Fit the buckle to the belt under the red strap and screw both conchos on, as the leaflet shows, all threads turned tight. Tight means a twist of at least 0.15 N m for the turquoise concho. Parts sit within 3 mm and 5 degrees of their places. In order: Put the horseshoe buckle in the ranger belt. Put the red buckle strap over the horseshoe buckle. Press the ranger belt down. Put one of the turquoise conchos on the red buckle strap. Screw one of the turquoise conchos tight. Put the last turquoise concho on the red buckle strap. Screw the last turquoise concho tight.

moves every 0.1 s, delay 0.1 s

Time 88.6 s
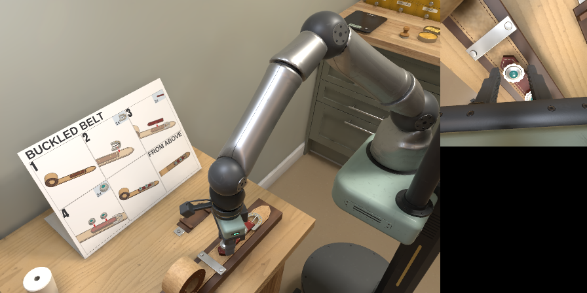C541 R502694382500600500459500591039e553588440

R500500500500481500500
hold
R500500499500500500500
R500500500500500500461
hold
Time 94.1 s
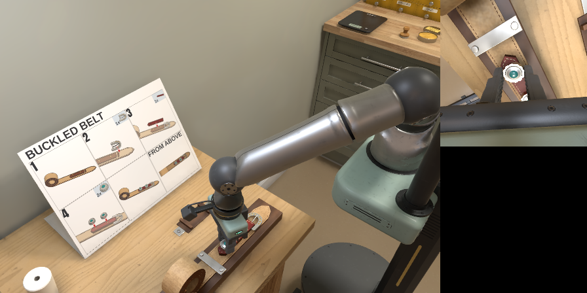C541 R502694382499600500457500590029e582593390

R500500500
hold
R500498500
R499491500
R500482500
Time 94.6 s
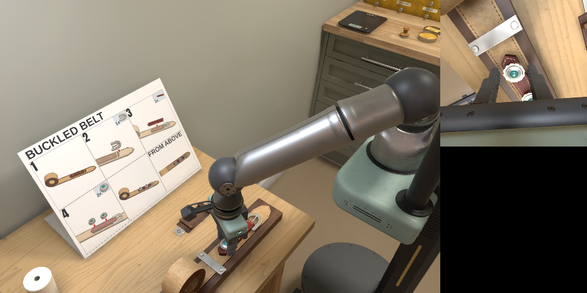C541 R502694382500600500458500591040e582593390

R500473501
R500468500
R500469500e509490503
R500473500e508493502
R500480499e505494504
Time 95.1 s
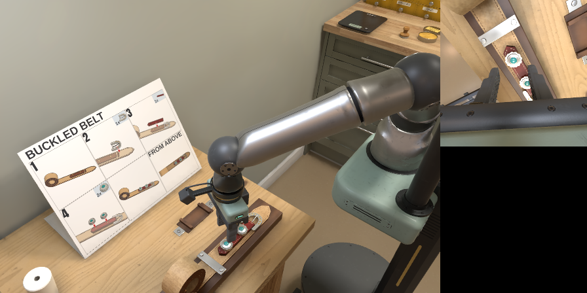C541 R502679382500600499458500591040e586587393

R500486500
R500493500
hold
hold
hold
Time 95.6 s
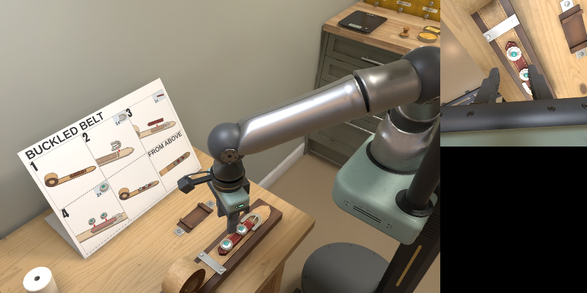C541 R502673382500600500458500591040e587585394

hold
hold
hold
hold
hold
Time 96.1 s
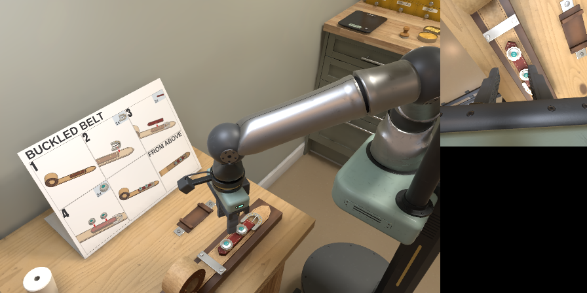C541 R502673382500600500458500591040e587586394

hold
hold
hold
hold
hold
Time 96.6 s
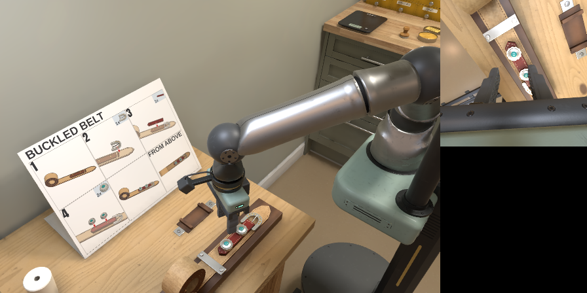C541 R502673382500600500458500591040e587586394

done
